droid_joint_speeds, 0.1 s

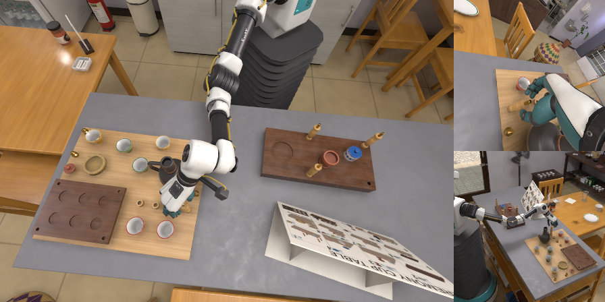R joints 44 51 52 9 -80 49, 433 -751 125, 0 0 -100, 18 -98 0, 35, tips 15 22 124, 23 72 126, 7 72 125, -10 40 66, -21 39 60. Torso joints 348. Base. Camera 591 -714 791, -32 24 -91, 56 83 3

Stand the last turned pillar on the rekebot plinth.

[-0.04, -0.09, -0.17, -0.06, 0.20, 0.05, 0.63, 0.000, 0.000, 0.000, 0.000, 0.000, 0.000, 0.000, 0.000, 0.000, 0.000, 0.000, 0.000, 0.000, 0.000, 0.000, 0.000, 0.000, 0.000, 0.00]
